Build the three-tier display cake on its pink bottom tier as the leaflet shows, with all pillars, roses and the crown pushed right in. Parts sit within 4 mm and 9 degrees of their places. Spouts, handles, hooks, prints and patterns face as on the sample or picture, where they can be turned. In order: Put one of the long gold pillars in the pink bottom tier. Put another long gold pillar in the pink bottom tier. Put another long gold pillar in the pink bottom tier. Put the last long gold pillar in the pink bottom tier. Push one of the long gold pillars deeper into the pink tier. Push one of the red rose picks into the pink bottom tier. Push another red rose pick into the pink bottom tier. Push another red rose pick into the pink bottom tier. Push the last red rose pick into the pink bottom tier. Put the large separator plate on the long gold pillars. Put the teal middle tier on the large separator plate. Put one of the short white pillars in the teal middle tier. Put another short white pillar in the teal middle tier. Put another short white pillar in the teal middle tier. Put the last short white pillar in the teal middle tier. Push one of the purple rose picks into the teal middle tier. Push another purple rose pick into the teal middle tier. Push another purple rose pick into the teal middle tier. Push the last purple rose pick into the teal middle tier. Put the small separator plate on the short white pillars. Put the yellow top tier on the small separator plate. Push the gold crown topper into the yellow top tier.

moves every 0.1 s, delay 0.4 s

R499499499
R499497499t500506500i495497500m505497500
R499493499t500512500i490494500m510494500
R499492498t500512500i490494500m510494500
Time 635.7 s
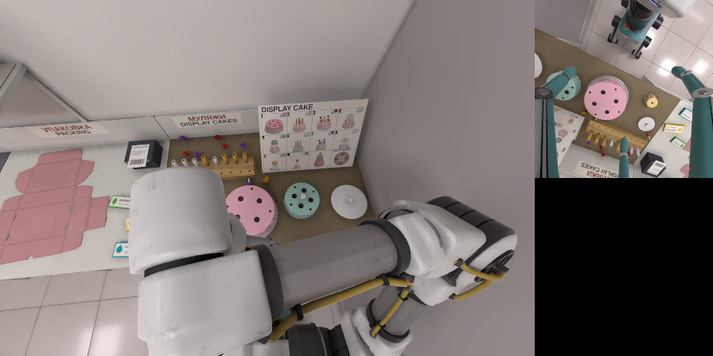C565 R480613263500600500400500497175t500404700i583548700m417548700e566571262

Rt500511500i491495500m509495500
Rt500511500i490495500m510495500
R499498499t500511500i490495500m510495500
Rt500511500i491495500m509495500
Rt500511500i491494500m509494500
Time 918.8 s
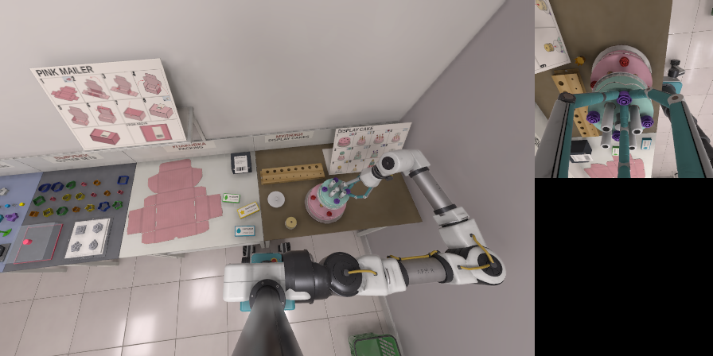C565 R595717338479598500453490412018t500485697i513508698m487508697e643650256

hold
hold
R499500499500500499500
hold
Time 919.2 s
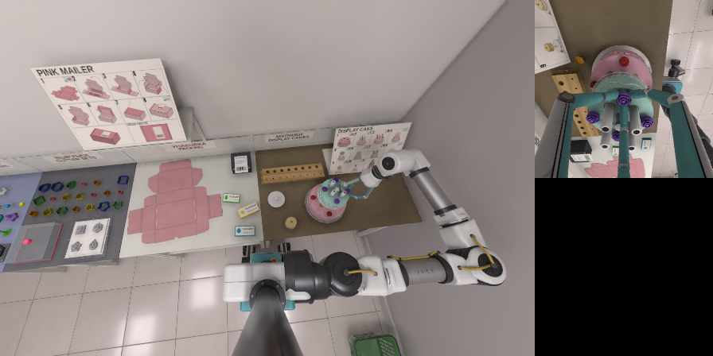C565 R595717337479598500453490412018t500485697i513508698m487508697e643650255

Rt500523492i470483486m528484488
R498499499t500509497i488493496m511494496
Rt500499500i501500500m500500501
Rt500499500i501500500m499500500
R499499499t500499500i501501500m499500500
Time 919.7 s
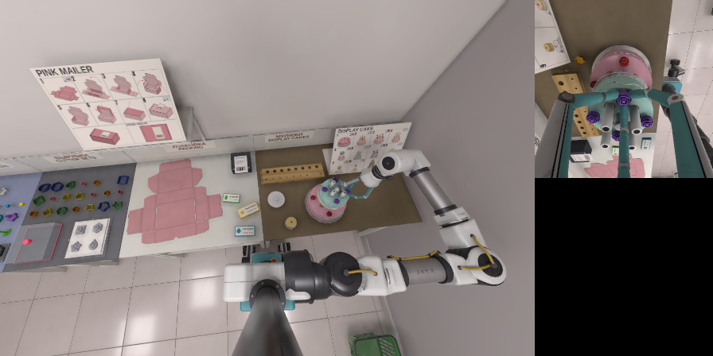C565 R595717337479598500453490412018t500484697i513508698m487508697e643650255

Rt500498500i501501500m499501500
Rt500496500i503502500m497502500
Rm497502500
Rt500499500m497501500
Rm499500500
Ri501500500m501499500
hold
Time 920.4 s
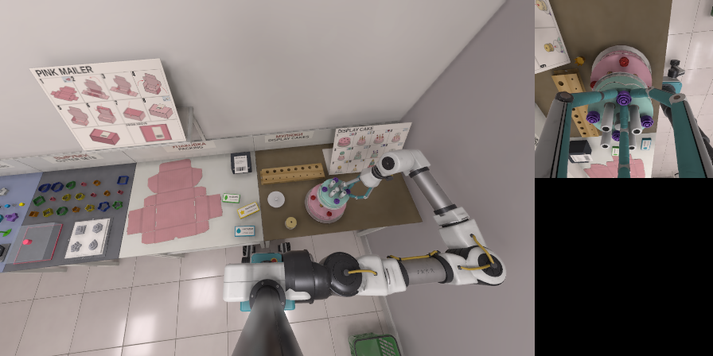C565 R595717337479598500453490412027t500479698i517510699m483510697e643649255

hold
R499498499
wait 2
R498497499500500501500t500498501i503502501m498501501
Rt500497501m496502501
Rt500496501i503502500m496502501
R499498499i502501500m497502501
Rm498501501
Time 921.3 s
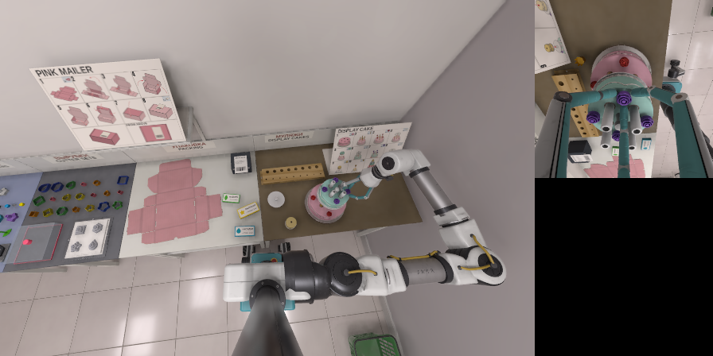C565 R594716337479598500453490412029t500479698i519511699m482510698e643649255

hold
hold
R499491498i499499500
R498481498t500507498i490494497m510494497
R497468499t500501500i499499500m501499500
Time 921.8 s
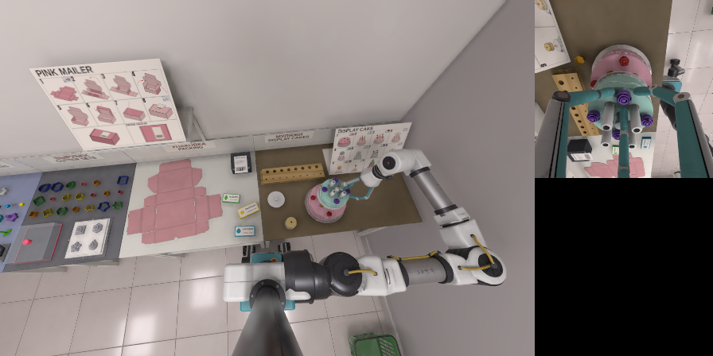C565 R594716337478598500453489412038t500475699i522513699m478513699e643649255

R493459499500500499500t500505499i493496498m507496498
R482458501t500515496i482490494m518490494
R469463502500500498500t500500501i499499500m501500500
R452476504500500498500i508505503m492504503
R440488505500500497500
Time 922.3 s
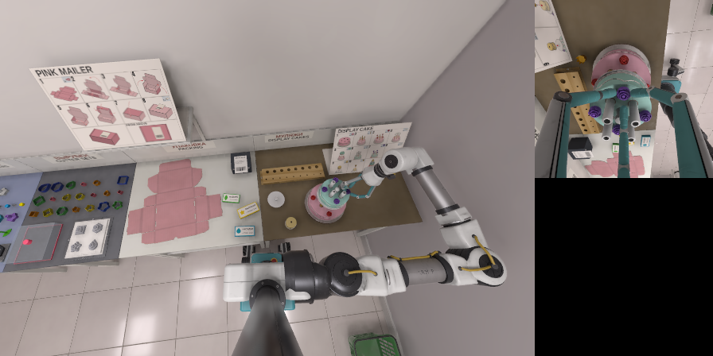C565 R594710337478598500453489412029t500478698i517510698m482510698e643649256

R432501505500500496500t500497501
R430510505500500496500e488499552
R430518505500500496500m500501500
R432523505500500497500
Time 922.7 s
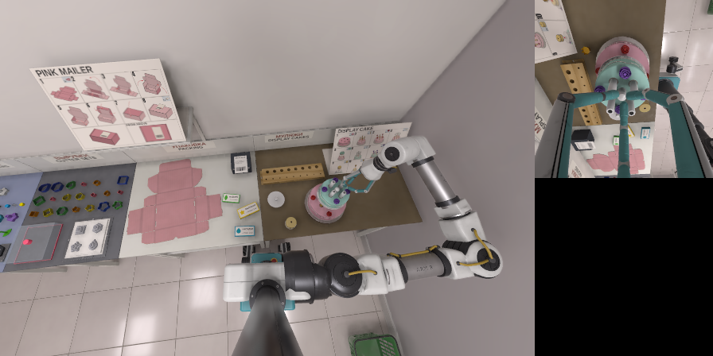C565 R584699338480598500453491412026t500479699i516509699m484509698e641648266

R434528504500500496500
R435532504500500497500
R437536504500500496500e470508554
R439539504500500496500
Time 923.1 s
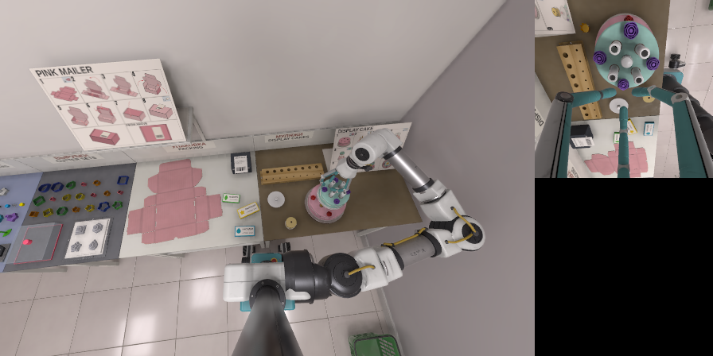C565 R562703340485599500452493412032t500478700i519511699m481511699e636649285

R442542504501500496500
R445545504501500496500
R448548503501500496500
R452552503501500497500
